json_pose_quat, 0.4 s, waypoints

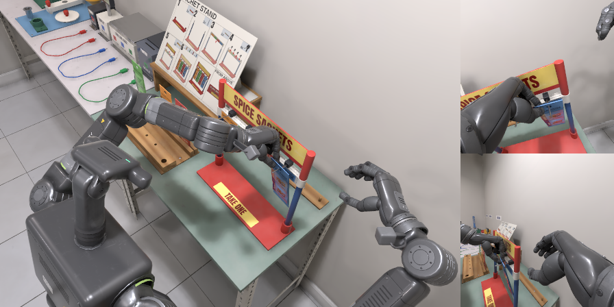R 539 -360 394, 8 79 -61, 75 36 56, 36, tips 15 21 124, 21 72 125, 4 72 125, -12 73 122, -27 75 109. L 536 -168 307, 28 -34 -90, -96 -1 -29, 0, tips 15 -37 125, 17 -51 125, 6 -43 71, -10 -41 63, -21 -39 57. Base. Camera 13 -479 1003, 49 44 -75, 71 -70 5
{"right": {"position": [0.539, -0.360, 0.394], "rotation": [0.147, -0.387, -0.810, -0.414], "gripper": 0.036, "thumb": [0.015, 0.021, 0.124], "index": [0.021, 0.072, 0.125], "middle": [0.004, 0.072, 0.125], "ring": [-0.012, 0.073, 0.122], "little": [-0.027, 0.075, 0.109]}, "left": {"position": [0.536, -0.168, 0.307], "rotation": [0.020, 0.676, -0.702, 0.224], "gripper": 0.000, "thumb": [0.015, -0.037, 0.125], "index": [0.017, -0.051, 0.125], "middle": [0.006, -0.043, 0.071], "ring": [-0.010, -0.041, 0.063], "little": [-0.021, -0.039, 0.057]}, "base": [0.000, 0.000, 0.000]}

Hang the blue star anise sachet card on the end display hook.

{"right": {"position": [0.539, -0.360, 0.393], "ring": [-0.012, 0.072, 0.122], "little": [-0.027, 0.074, 0.109]}, "left": {"position": [0.538, -0.168, 0.304], "rotation": [0.023, 0.677, -0.696, 0.237], "thumb": [0.016, -0.043, 0.123], "index": [0.017, -0.048, 0.124], "ring": [-0.010, -0.041, 0.064], "little": [-0.021, -0.039, 0.056]}}
